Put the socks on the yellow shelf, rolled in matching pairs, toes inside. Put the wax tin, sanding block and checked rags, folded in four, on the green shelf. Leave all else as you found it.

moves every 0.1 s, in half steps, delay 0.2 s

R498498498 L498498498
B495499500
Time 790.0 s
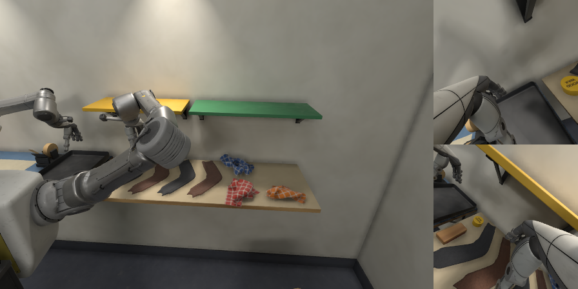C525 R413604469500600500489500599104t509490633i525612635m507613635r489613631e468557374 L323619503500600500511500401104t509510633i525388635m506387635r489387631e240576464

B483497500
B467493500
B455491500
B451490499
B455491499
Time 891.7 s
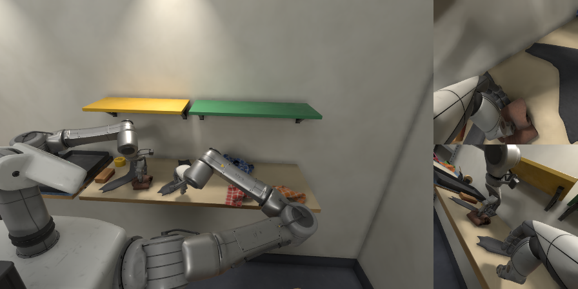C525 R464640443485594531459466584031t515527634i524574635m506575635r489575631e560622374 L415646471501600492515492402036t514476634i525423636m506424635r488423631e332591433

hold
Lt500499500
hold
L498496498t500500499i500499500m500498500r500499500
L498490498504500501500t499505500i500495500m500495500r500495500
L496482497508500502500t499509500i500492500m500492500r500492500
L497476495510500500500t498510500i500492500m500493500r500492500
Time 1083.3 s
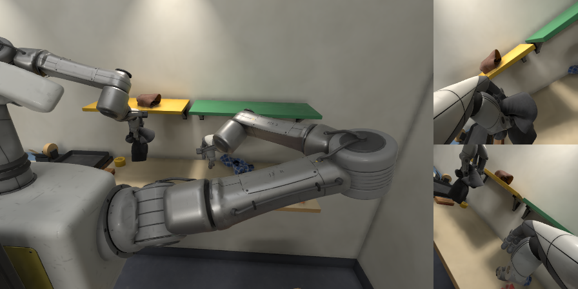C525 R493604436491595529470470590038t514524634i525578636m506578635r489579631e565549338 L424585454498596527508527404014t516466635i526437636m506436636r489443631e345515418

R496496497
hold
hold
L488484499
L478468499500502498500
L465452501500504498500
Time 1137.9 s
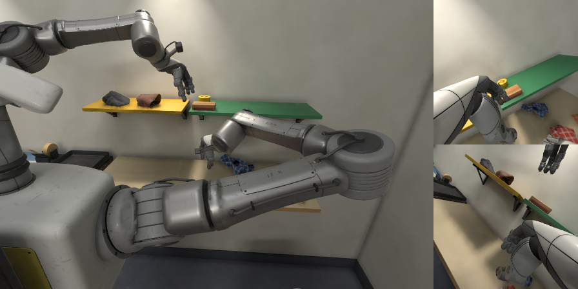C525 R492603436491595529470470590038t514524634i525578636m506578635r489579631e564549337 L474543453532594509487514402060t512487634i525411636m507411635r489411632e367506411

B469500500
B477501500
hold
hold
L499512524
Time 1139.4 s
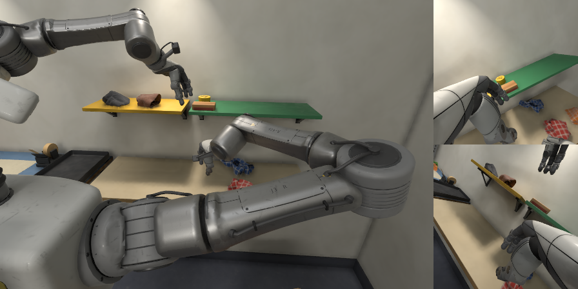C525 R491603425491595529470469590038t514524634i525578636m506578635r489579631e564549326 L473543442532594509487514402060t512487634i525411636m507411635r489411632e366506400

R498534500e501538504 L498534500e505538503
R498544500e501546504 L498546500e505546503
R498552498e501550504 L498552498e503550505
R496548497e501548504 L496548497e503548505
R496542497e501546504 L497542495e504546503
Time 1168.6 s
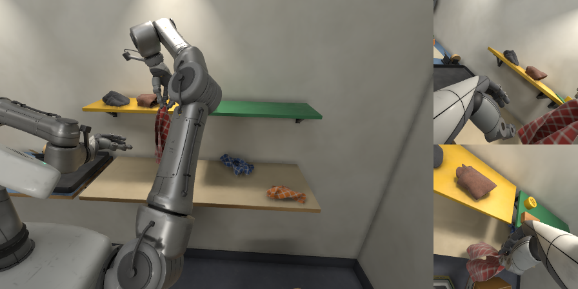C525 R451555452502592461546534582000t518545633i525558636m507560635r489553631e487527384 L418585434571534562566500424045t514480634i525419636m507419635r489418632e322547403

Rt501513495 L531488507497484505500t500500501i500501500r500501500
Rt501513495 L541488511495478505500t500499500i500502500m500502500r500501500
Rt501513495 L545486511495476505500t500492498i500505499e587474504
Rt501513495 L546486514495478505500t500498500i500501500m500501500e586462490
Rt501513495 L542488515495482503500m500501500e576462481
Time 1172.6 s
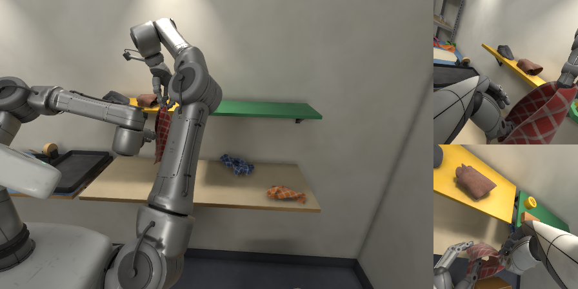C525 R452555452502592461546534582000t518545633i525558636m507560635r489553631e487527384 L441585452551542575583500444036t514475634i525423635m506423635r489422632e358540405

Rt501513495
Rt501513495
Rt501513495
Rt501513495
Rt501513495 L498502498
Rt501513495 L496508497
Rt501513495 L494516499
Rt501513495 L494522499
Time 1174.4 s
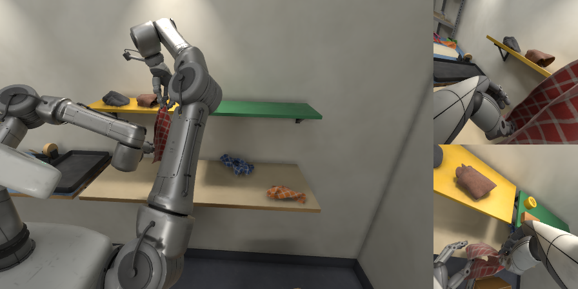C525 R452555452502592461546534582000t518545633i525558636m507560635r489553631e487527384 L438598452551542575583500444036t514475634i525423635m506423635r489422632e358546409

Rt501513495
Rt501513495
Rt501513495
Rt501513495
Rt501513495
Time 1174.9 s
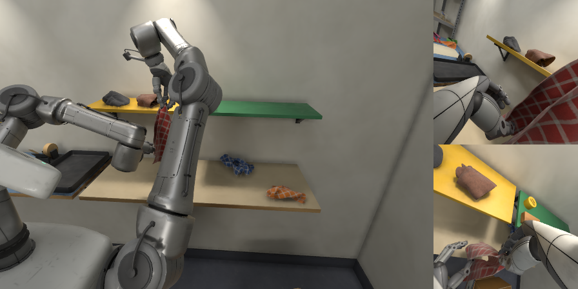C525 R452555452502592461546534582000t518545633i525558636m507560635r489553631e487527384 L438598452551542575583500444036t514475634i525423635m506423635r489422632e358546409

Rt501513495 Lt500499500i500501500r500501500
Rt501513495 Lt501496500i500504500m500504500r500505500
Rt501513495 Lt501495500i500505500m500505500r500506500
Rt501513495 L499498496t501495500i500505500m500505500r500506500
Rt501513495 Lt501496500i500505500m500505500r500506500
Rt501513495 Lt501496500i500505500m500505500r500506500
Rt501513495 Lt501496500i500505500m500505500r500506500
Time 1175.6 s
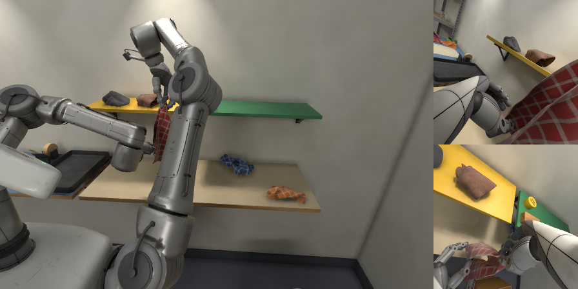C525 R452555452502592461546534582000t518545633i525558636m507560635r489553631e487527384 L438598452551542575583500444024t515470634i525429636m506429635r489430632e359546409

Rt501513495 Lt501496500i500506500m500505500r500506500
Rt501513495 Lt501496500i500506500m500505500r500506500
Rt501513495 Lt501496500i500506500m500505500r500506500
Rt501513495 Lt501496500i500506500m500505500r500506499
Rt501513495 Lt501496500i500506500m500505500r500506499
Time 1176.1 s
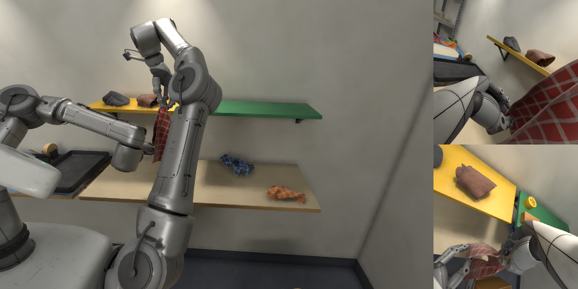C525 R452555452502592461546534582000t518545633i525558636m507560635r489553631e487527384 L438598452551542575583500444012t516464634i525437636m506436635r489438632e359546409

Rt501513495 Lt501496500i500506500m500505500r500506500
Rt501513495 Lt501496500i500506499m500505500r500505500
Rt501513495 Lt501496500i500506499m500505500r500504500
Rt501513495 Lt501495500m500506500
Rt501513495 Lt501494500m500506499
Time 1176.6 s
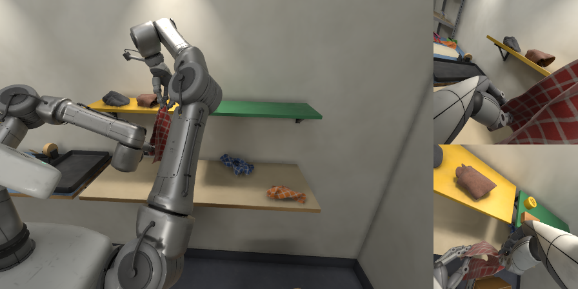C525 R452555452502592461546534582000t518545633i525558636m507560635r489553631e487527384 L438598452551542575583500444000t517460635i526445636m507444636r489447631e359546409

Rt501513495 Lt501496499i499502499m500502499
Rt501513495 Lt502481493i497511496m499506496
Rt501513495 Lt504468486i494518492m499510494
Rt501513495 Lt505460480i493522489m499513493
Rt501513495 Lt505461480
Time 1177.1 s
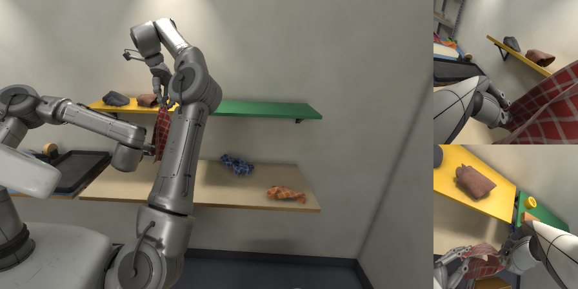C525 R452555452502592461546534582000t518545633i525558636m507560635r489553631e487527384 L438598452551542575583500444000t517458635i527447635m506446636r489449631e359546409

Rt501513495 L496500497t505461480
Rt501513495 Lt505462481
Rt501513495 L497498495t505463480
Rt501513495 Lt505463480
Rt501513495 L499498496t505463480
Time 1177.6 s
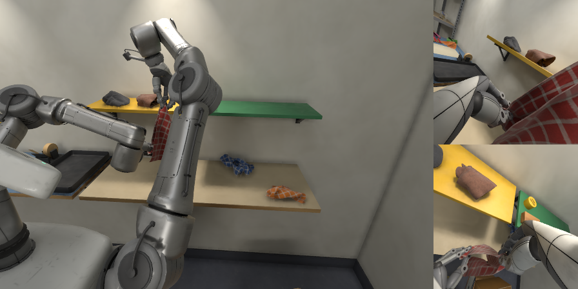C525 R452555452502592461546534582000t518545633i525558636m507560635r489553631e487527384 L438598452551542575583500444000t517456635i526446636m504448635r489449631e358546409

Rt501513495 L499500496t505464480
Rt501513495 Lt505464481
Rt501513495 L497498495t505464481
Rt501513495 L497498495t505464481
Rt501513495 Lt505464481
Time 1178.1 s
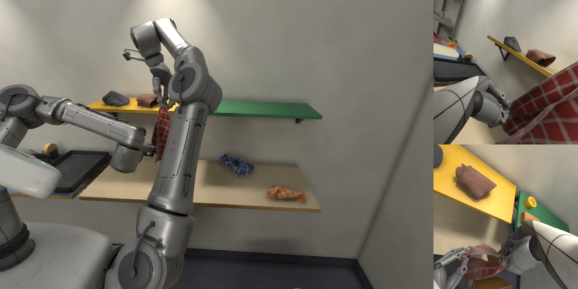C525 R452555452502592461546534582000t518545633i525558636m507560635r489553631e487527384 L438598451551542575583500444000t517456635i526446636m504448635r489449631e358546409

Rt501513495 Lt505464481
Rt501513495 L499498496t505464481
Rt501513495 Lt505464481
Rt501513495 Lt505464481
Rt501513495 L498500498t505464481
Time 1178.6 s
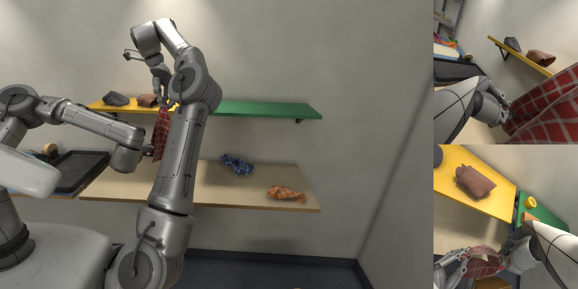C525 R452555452502592461546534582000t518545633i525558636m507560635r489553631e487527384 L438598451551542575583500444000t517456635i526446636m504448635r489449631e358545409

Rt501513495 Lt505464481
Rt501513495 Lt505464481
Rt501513495 Lt505464481
Rt501513495 Lt505464481
Rt501513495 Lt505464481
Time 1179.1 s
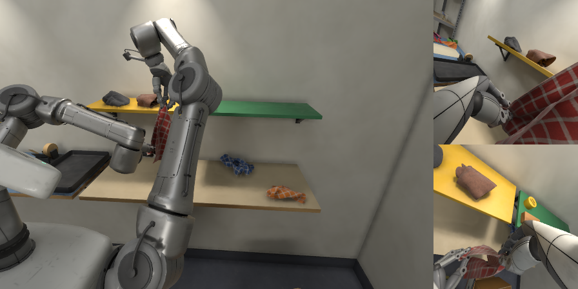C525 R452555452502592461546534582000t518545633i525558636m507560635r489553631e487527384 L438599451551542575583500444000t517456635i526446636m504448635r489449631e358545409

Rt501513495 Lt505464481
Rt501513495 L496498497t505464481
R499502496504500503500t501513495e503498496 L492496498500504502500t505464481
R501504494507498504500t501513495e517496489 L486494499497508505500t505464481
R502506492511498506500t501513495 L482494500494514509500t505464481
R504508493514498509500t501513495 L475492501492516511500t505464481
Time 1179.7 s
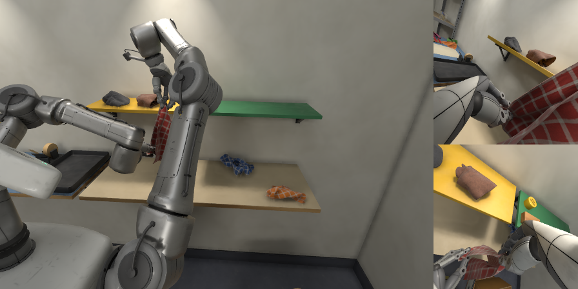C525 R452555452501593462545533583000t518545633i525558636m507560635r489553631e489526382 L437599451552543574582500442000t517456635i526446636m504448635r489449631e356545408

R506512493518496512500t501513495 L471492502491520512500t505464481
R508512491520496512500t501513495 L471492502491522512500t505464481
R508514491522496513500t501513495 L469492504491522514500t505464481
R506514491521494515500t501513495 L469492504490522516500t505464481
R506516491519492516500t501516494i498488495m500494497 L469492504490522516500t505464481
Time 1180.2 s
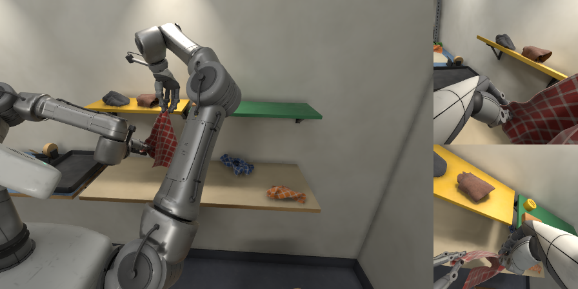C525 R453559451494597477540524589000t518545633i525558636m507560635r489553631e503526376 L430597451558554561571504429000t518455634i526446636m504448635r489449631e339543406

R506516491518494514500t501514495i498489496 L471492502492522517500t505464481
R504516493518494514500t501515494 L475492503492522517500t505464481
R502516492516492514500t501513495i497490496m499495498 L477490503492520517500t505464481
R504518493516492514500t501513495 L477490503492520517500t505464481
R503520495516492514500t501513495 L479492502494520519500t505464481e467498483
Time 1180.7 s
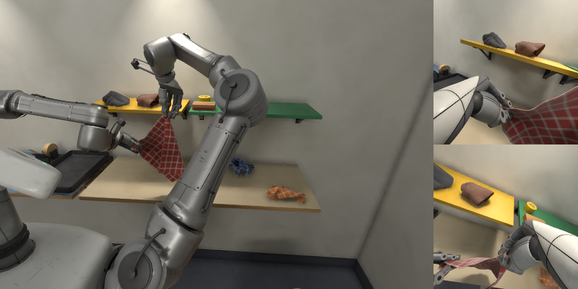C525 R454564450482598493532513594000t518545633i525558636m507560635r489553631e518530369 L423596452559568544554508416000t518455634i526446636m504448635r489449631e324544401

R501522494513490515500t501513495 L479492502494518519500t505464481
R503522495513490515500t501513495 L480490500493518521500t505465481
R503522495514490513500t501514495i498489496m500495498 L482492500495518522500t505465481
R504524493514490513500t501514495e538524484 L482492500495518522500t505465481
R503526495513490515500t501513495i498490496e536526483 L484492501496518520500t504465481
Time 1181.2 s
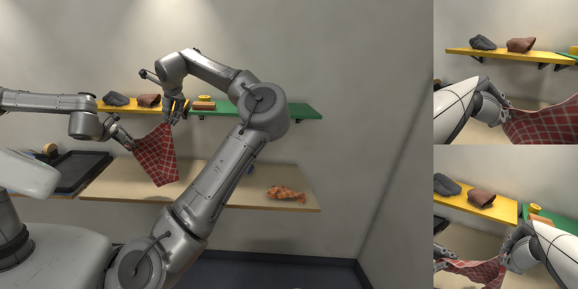C525 R455570450469595504522503597000t518545633i525558636m506560635r489553631e530537365 L417595452551580530537511408000t518455634i526446636m504448635r489449631e317543397

R503526495513490515500t501514495i498489496r500499500 L484492501498518520500t504465481
R501526494512490513500t501514495 L486494499500518520500t504465481
R501526496512490513500t501514495 L488492499500518520500t504465481
R501530496512488513500t501514495m500494498 L488494499500520520500t504465481
R501534496511488515500t501514495 L490494500502520521500t504465481
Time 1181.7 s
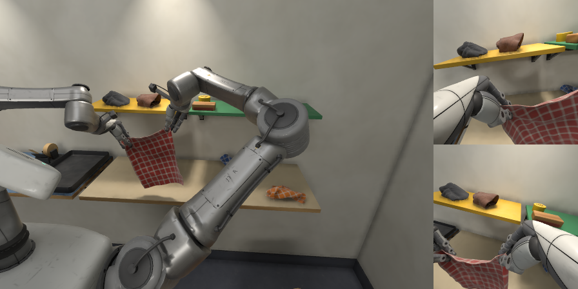C525 R455577449457590511513494599000t518545633i525558636m506559635r489553632e539544360 L413594452539590521519514403000t518454634i526446636m504448635r489449631e314543395

R499538496511490515500t501514495r500499500 L490494498504520519500t504465481
R501540494511490515500t502518493i497487495m500493497 L493494496506520520500t504465481
R501538494512490513500t501515494i498489495m500494497 L490494498506518520500t504465481
R499534496510490512500t501515494 L492494498505516517500t504466481
R498528498508492510500t501515494 L494496499505514513500t504466481
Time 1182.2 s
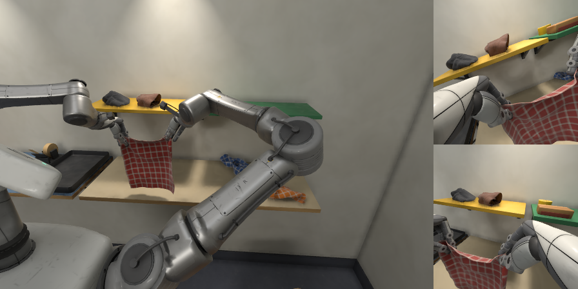C525 R455586449445582516505485599000t518545634i525557636m507559636r489552632e547553357 L410593452525595517498518402000t518454634i527446636m504448635r489449631e313543395

R498522498507494508500t501515495i497489496 L495498497504512511500t504466481
R498512498503496505500t501514495 Lt504466481
Rt501514495 L496496497502502502500t504466482
Rt501515494 Lt504466482
Rt501515494 Lt504466482
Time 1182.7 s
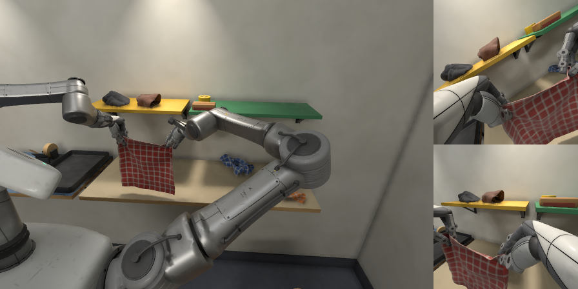C525 R455592449438577517500479598000t518545634i526557636m507559636r489552631e550558357 L409592452517597518486520403000t518454634i527446636m504448635r489449631e313543394

Rt501515494 L498500498t504466482
Rt501515494 Lt504466482
Rt501515494 Lt504466482
R496498499t501515494 L498500498t504466482
Rt501515494 Lt504466482
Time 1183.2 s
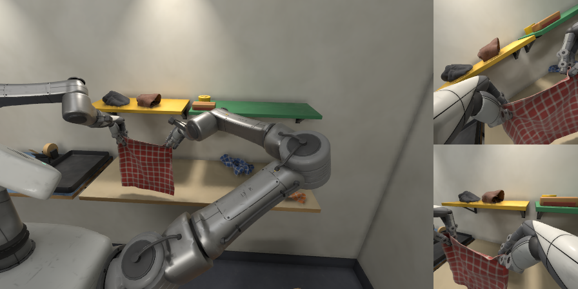C525 R454592449438577516500479598000t518545634i526557636m507559636r489552631e550558357 L409592452516597519486521403000t518454634i527446636m504448635r489449631e313543394

Rt501515494 Lt504466482
Rt501515494 Lt504466482
Rt501515494 Lt504466482
Rt501515494 Lt504466482
Rt501515494 Lt504466482
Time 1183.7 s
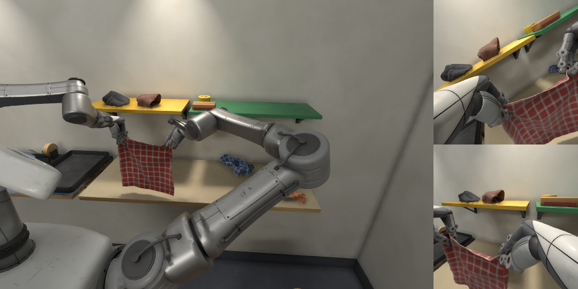C525 R454592449438577516500479598000t518545634i526557636m507559636r489552631e549558357 L409593452516597519486521403000t518454634i527446636m504448635r489449631e313543394

Rt501515494 Lt504466482
R498502498t501515494 L498504500t504466482
R498508500t501515494 L498512500t504466482e503502505
R498516502t501515494 L500522500t504466482e503504507
R498520502t501515494 L500530502t504466482e504508509
R499522504t501515494 L498536502t504466482
R499522504t501515494e496500511 L497536504t504466482
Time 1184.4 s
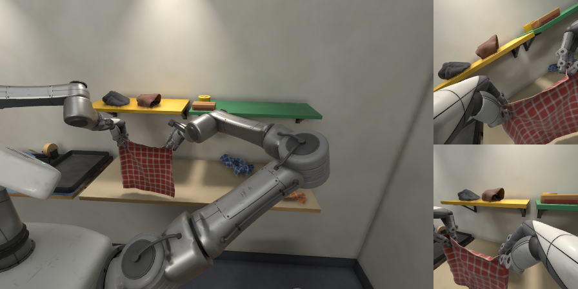C525 R454595450438577516500479598000t518545634i526557636m507559636r489552631e549558358 L409596453516597519486521403000t518454634i527446636m504448635r489449631e313543395

R499522506t501515494e495500513 L499532506t504466482
R498524510t501515494e495502515 L498530508t504466482
R499526514498500498500t501515494 L499530512498500500500t504466482
R500524518495500497500t501515494 L500530518496500501500t504466482
R501526525495500497500t501515494 L501528525494500501500t504466482
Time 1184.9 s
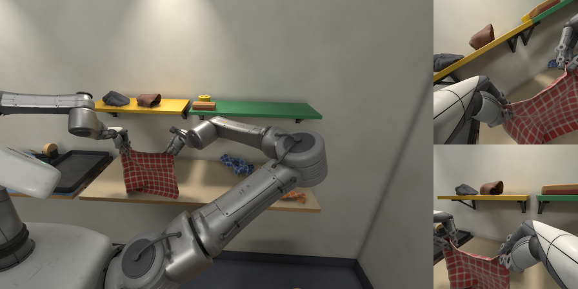C525 R454602453439577516500480598000t518545634i526557636m507559636r489552631e548559361 L409606455516597518486520403000t518454634i527446636m504448635r489449631e314547399

R500526527495502497500t501515494 L500526527494500501500t504466482
R499526526495502497500t501515494 L500526527494500501500t504466482
R499524526495500497500t501515494 L500526527t504466482
R500524527496500497500t501515494 L499526526496500499500t504466482
R501524525t501515494 L500526527t504466482
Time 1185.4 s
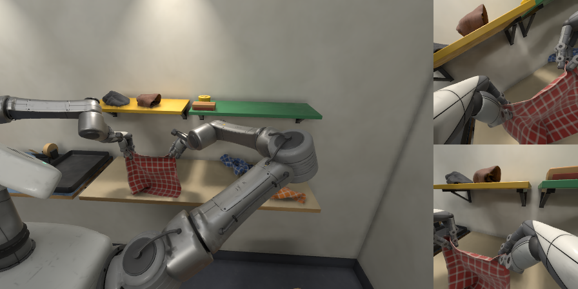C525 R455610460441580511500486599000t518545634i526557636m507559636r489552631e546561368 L410614463515598513486515402000t518454634i527446636m504448635r489449631e317552404

R499526524498502498500t501515494 L500526527498500500500t504466482
R500526527t501515494 L500526527t504466482
R500528529498500498500t501515494 L500528529498500500500t504466482
R502526531498500498500t501515494 L500528529t504466482
R500526529t501515494 L502526529t504466482
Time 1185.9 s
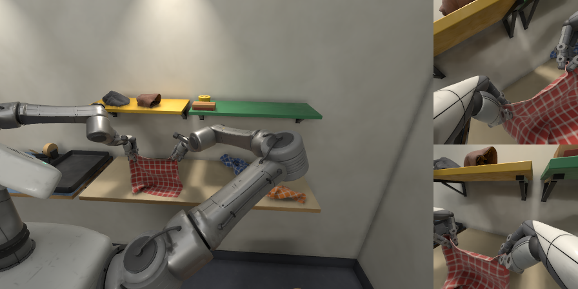C525 R455617467443581510500488599000t518545634i526557636m507559636r489552631e543565375 L410622471515598510486512402000t518454634i527446636m504448635r489449631e319557408

R501524525498502498500t501515494 L500524527500500500500t504466482
R501522523t501515494e486514526 L499520522t504466482
R500518520t501515494e487514524 L500520520500500500500t504466482
R499516516t501515494e490516520 L501516516t504466482
R499512514500500500500t501515494e492514517 L499512514500500500500t504466482
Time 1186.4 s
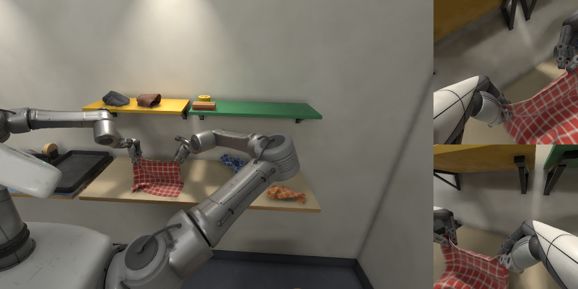C525 R456624475444582509500489599000t518545634i526557636m507559636r489552631e541569381 L411629478515598509486511402000t518454634i527446636m504448635r489449631e322562412

R500506508t501515494 L498506508t504466482
Rt501515494 Lt504466482
Rt501515494 Lt504466482
R499498496500500498500t501515494 Lt504466482
R498498498t501515494 Lt504466482
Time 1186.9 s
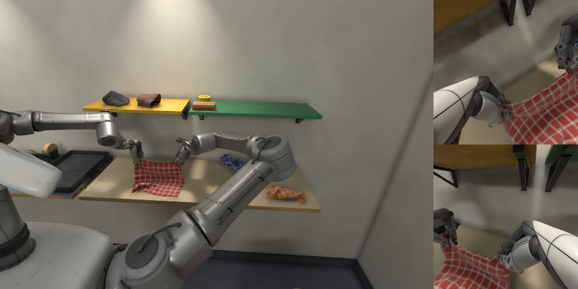C525 R456626477444582509500489599000t518545634i526557636m507559636r489552631e540571382 L411631480515598509486511402000t518454634i527446636m504448635r489449631e323564413

Rt501515494 Lt504466482
Rt501515494 Lt504466482
Rt501515494 Lt504466482
Rt501515494 Lt504466482
Rt501515494 Lt504466482
Rt501515494 Lt504466482
Rt501515494 Lt504466482
Rt501515494 Lt504466482
R498500498t501515494 L498498500t504466482
R499506504502500500500t501515494 L499504504502500500500t504466482
R499512512504500499500t501515494 L500510510504500499500t504466482
R500518518506502499500t501515494 L501516516506500499500t504466482
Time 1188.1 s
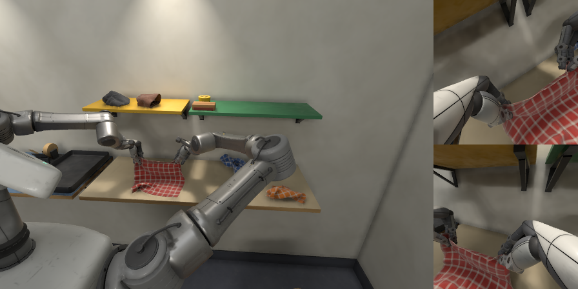C525 R456627477444583509500489599000t518545634i526557636m507559636r489552631e540570382 L411631480515598509486511402000t518454634i527446636m504448635r489449631e323564413

R499524522509502498500t501515494 L500520520509500498500t504466482
R499526524509502498500t501515494 L499522522509500498500t504466482
R500528529509504498500t501515494 L501524525509500498500t504466482
R500530531509504498500t501515494 L500524527510500500500t504466482e516516512
R502528531509502498500t501515494 L500524529510500500500t504466482e516518512
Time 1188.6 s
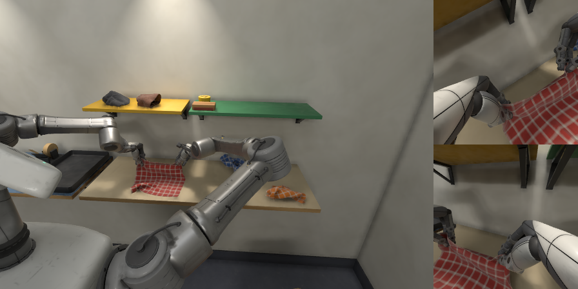C525 R457634485446582516502482598000t518545634i526557636m507559636r489552631e537573387 L411637487516597515486518403000t518454634i527446636m504448635r489449631e325568415

R502524531509502498500t501515494 L500520529509500498500t504466482e516524514
R502522531509504498500t501515494 L502520529507500497500t504466482e516526514
R499518533505504497500t501515494 L500516529t504466482e518520512
R499514535503504495500t501515494 L500514531504500499500t504466481e518522512
R502512537503504495500t501515494 L501512535504500499500t504466481
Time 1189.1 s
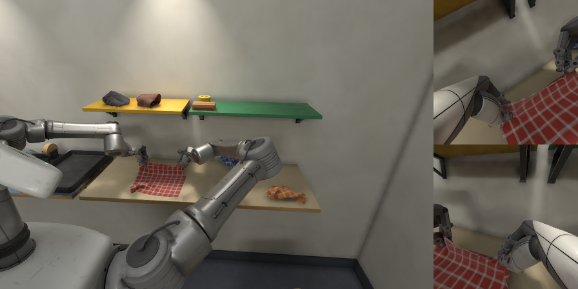C525 R457641494448582522503476597000t518545634i526557636m507559636r489552631e532577393 L412643496517596521486524404000t518454634i527446636m504448635r489449631e328572418

R502512539503504495500t501515494 L502512537504500501500t504466482
R502512541503504495500t501515494 L502512539504500501500t504466482
R500510541503504496500t501515494 L502512537t504466482
R500508537503504496500t501515494 L501508535502500498500t504466481
R501506533503504495500t502519493i497487495m499493497 L500508529502500498500t504466481
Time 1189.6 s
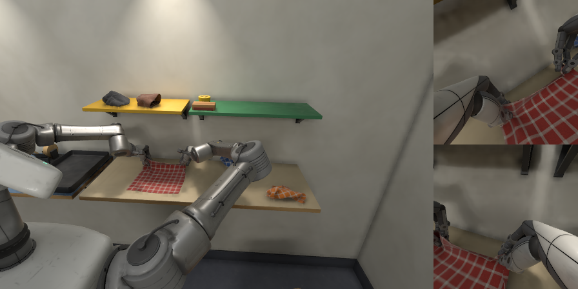C525 R458645506452584525505474596000t518545634i526557636m507559636r489552631e527584399 L413647506517596524486526404000t518454634i527446636m504448635r489449631e333578421

R501504525t501515494i497489495m499494497 L499506524504500499500t504466482
R501502516502502498500t501515494i497489496 L499502516t504466482
R498500508t501515494 L501500506t504466482
Rt501515494 Lt504466481
R499498496500502498500t501515494m500494497 Lt504466481
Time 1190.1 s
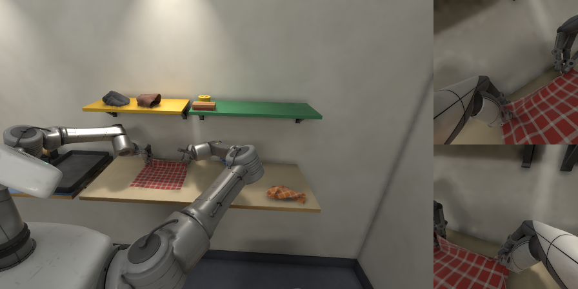C525 R459646512454585527506473596000t518545634i525557636m506559636r489552631e523588402 L413648512517595525486528405000t518454634i527446636m504448635r489449631e336581422

Rt501515494 Lt504466481
Rt501515494 Lt504466482
Rt501515494 Lt504466482
R499496496t501515494 Lt504466482
R498490491502500500500t501515494 L497492493t504466481
R497482483504500501500t501515494 L497486487504500499500t504466481
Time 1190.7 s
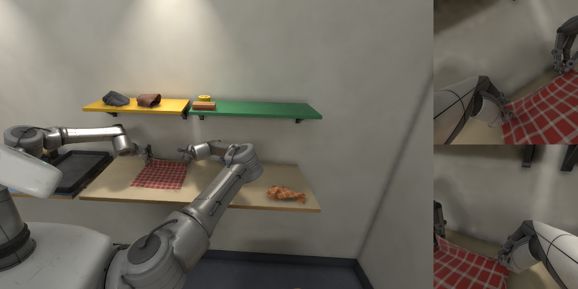C525 R459646512455585528507473596000t518545634i525557636m507559636r489552631e523586403 L413648512517595525486528405000t518454634i527446636m504448635r489449631e336581422

R497476477506498501500t501515494 L498480481t504466482
R496474472506498501500t501515494e502470492 L499478477506500499500t504466482
R496474471506500501500t501515494e496454491 L497476477506500499500t504466482
R494472468505500503500t501516494i498488495e496454489 L495476476504500499500t504466481
R493474466504498503500t502520492i497486494m499493497 L497478477504500499500t504466481
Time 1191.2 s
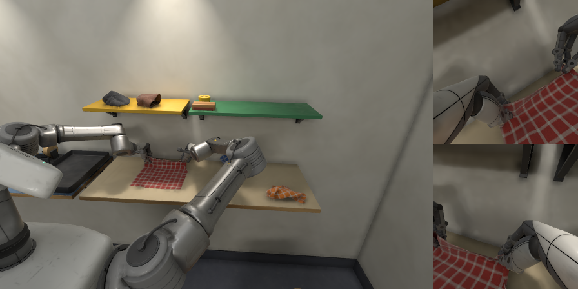C525 R459641508454583531507468594000t518545634i525557636m507558636r489552631e524576400 L413644509518594529487532406000t518454634i527446636m504448635r489449631e333577420

R495476466504498501500t501516494i497488495m499494497 L497478475504500501500t504466481
R495474466504498501500t501515494 L498478473504500501500t504466481
R495476464504498503500t501515494 L498478473t504466481
R495476464504496503500t501515494 L496478472502500498500t504466482
R495476466504496503500t501515494 L496478471502500498500t504466482
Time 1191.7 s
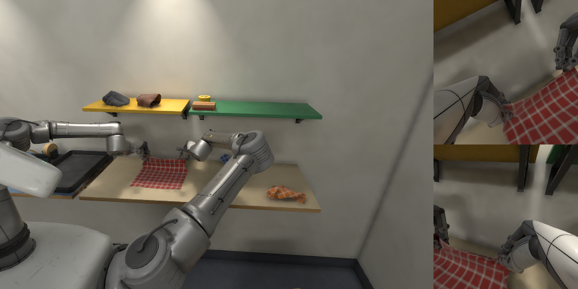C525 R458634500451580534506464593000t518545634i525557636m506558636r489552631e529573394 L412638502518593533487535407000t518454634i527446636m504448635r489449631e329572418

R495478466502496502500t501515494 L496482469502500500500t504466481
R493484464502496500500t501515494 L496486471502500500500t504466481
R495490464502496500500t501515494 L496492471t504466481
R495500464t501515494 L496498472t504466481
R495506464t501515494 L496504472t504466481
